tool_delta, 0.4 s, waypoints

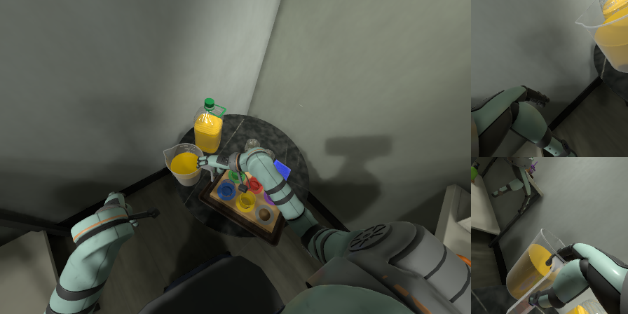R -19 518 272, -36 93 8, -89 -37 25, 51, tips 13 7 105, 18 71 106, 4 69 106. L -235 522 122, 0 100 0, 65 0 -76, 81, tips 13 10 103, 18 -89 104, 3 -89 105. Base. Head -29 39. Camera 1172, 14 83 54, 99 -16 0

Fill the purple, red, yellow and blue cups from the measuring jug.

R500501496498500500485t503536492i499492500m500490497 L499501499500500501500 B518535396 E501500
